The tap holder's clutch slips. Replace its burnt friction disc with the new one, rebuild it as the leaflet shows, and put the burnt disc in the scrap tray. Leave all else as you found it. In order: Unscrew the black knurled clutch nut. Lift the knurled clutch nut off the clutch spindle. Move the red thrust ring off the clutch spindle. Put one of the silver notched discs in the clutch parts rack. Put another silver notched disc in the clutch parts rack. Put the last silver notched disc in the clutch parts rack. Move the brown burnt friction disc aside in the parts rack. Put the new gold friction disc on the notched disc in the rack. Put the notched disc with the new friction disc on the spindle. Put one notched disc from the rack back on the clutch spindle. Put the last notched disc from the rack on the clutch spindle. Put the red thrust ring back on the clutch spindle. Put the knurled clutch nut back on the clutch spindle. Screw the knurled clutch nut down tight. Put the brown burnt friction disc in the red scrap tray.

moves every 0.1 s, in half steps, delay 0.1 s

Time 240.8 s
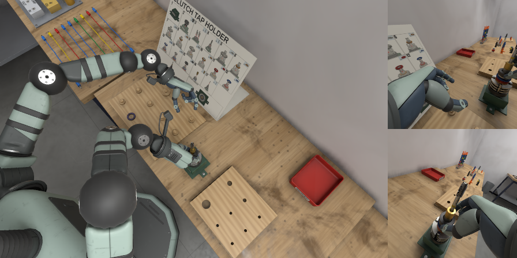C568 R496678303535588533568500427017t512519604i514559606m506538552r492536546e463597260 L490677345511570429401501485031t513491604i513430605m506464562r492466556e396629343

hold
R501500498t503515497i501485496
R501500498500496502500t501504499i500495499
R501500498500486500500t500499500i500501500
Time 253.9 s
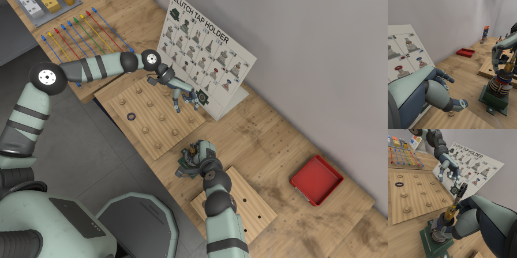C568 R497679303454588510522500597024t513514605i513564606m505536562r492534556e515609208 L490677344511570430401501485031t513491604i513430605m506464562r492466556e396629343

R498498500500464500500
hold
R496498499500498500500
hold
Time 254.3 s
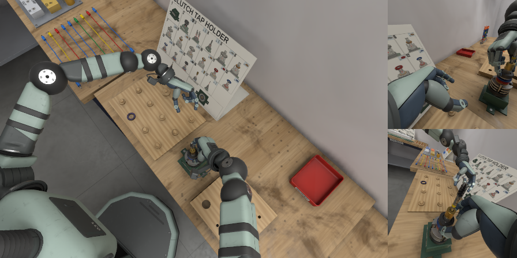C568 R497679303453588497492499600024t513514605i513564606m505536562r492534556e516611213 L490677345511570430401501485031t513491604i513430605m506464562r492466556e396629343

hold
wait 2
R500500500
hold
hold
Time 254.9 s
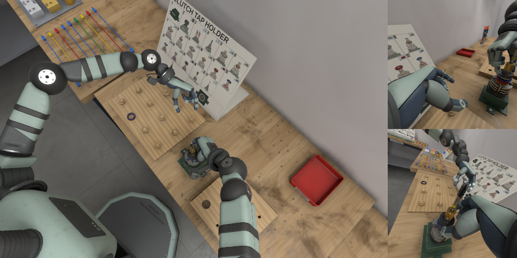C568 R497679303453588497492499600024t513514605i513564606m505536562r492534556e516611213 L490677345511570430401501485031t513491604i513430605m506464562r492466556e396629343

hold
R498502499t500504500i500496500
R497504497500502500500t500505500i500495500
R497502497500504500500t500505500i500495500
R497500497500506500500t500505500i500499500
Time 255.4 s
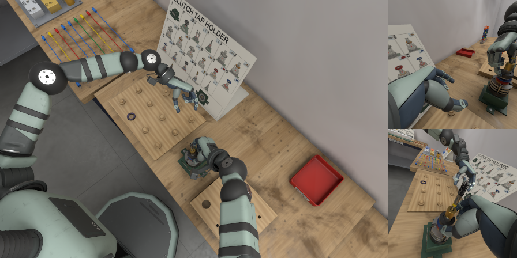C568 R497680303453588497493499600019t513517605i513562606m505536562r492534556e516611213 L490677345511570430401501485031t513491604i513430605m506464562r492466556e396629343

R497500497500512500500t500506499i500492499m500500499r500500499
R499498496500522500500t501513497i501485496m500500497r500500497
R499498496500538500500t502519494i502478493
R497496495500554500500t502515496i502482495m500500497
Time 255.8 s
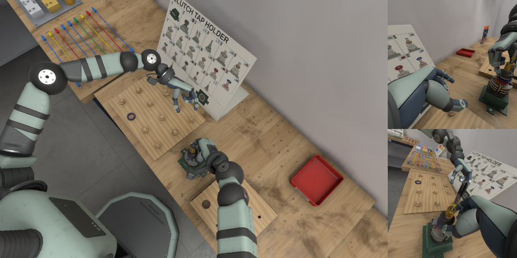C568 R497680303453588503506499600017t512519604i513560605m505536560r492534554e516611211 L490677345511570430401501485031t513491604i513430605m506464562r492466556e396629343

R494496493500568500500t502509498i502490498m500500497r500500498
R494494493500576500500i502491498r500500498
R492494494500576500500t503511498i502489498m500500497r500500498
R491494496500576500500t503513497i501486496r500500498
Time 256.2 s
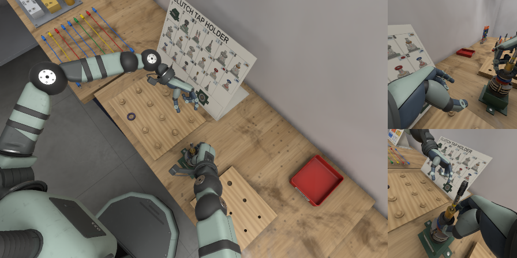C568 R497680303460588525553500585017t511519604i513560605m505537557r492534551e513606206 L490677344511570430401501485031t513491604i513430605m506464562r492466556e396629343

R489494498500578500500t504515497i501484496m500500497r500500498
R489496498500578500500t505516496i502483495r500500498
R489496498500578500500t506519495i503481495r500501498e393440612
R490498500500578500500m500501499
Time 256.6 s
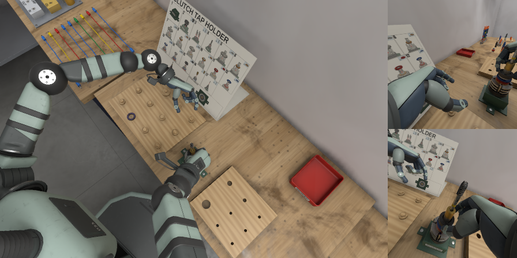C568 R497679302479588542590500543016t510519604i513559605m505537554r492534549e499593220 L490677345511570430401501485031t513491604i513430605m506464562r492466556e396629343

R490498500500578500500t507518495m500501499r500501499
R490500502498578500500r500501499
R492500502498576500500
R494500501500570500500t509518495i501482494
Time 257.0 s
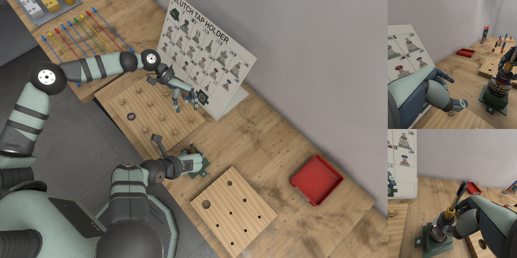C568 R496679302505588547599500489016t509519604i514559606m505537553r492536547e476587240 L490677345511570430401501485031t513491604i513430605m506464562r492466556e396629343

R495502503500556500500
R497502503500538500500
R498500500500520502500t511519495
hold
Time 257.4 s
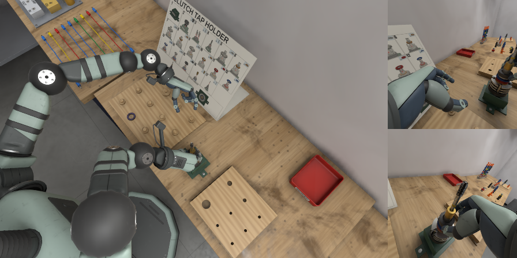C568 R496679302521588543590500456016t508519604i513559605m505538553r492536547e466590251 L490677345511570430401501485031t513491604i513430605m506464562r492466556e396629343

hold
R499500502498488500500t508515497i501487497
R499500502500474500500t503505499i500496499
R499498502500472500500t499500500i501500500
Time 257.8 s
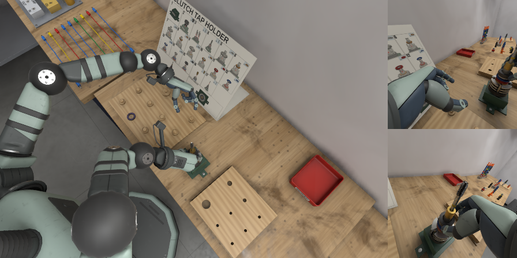C568 R496679303517588544593500463017t509519604i512560605m505538553r492536547e467589249 L490677345511570429401501485031t513491604i513430605m506464562r492466556e396629343

R498498499500480500500t500499500i501500500
R494498483500488500500t500499500i501500500
R487498464t500499500
R483496444t500497500i500502500
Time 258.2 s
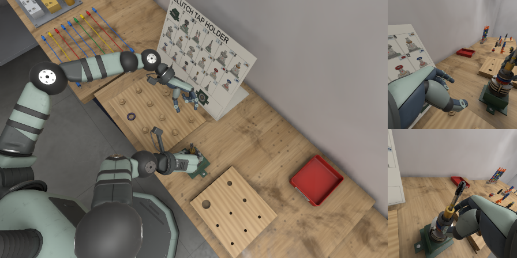C568 R495679301513588546596500473019t509518604i513561605m505538553r492536547e468587246 L490677345511570429401501485031t513491604i513430605m506464562r492466556e396629343

R482494432t501493500i500506500m500499503r500499502
R484494440t503490500i500509500m500500505r500499504
R490496457t503491501i500509500m500500505r500499504
R495498479m500500505r500499505e508498492
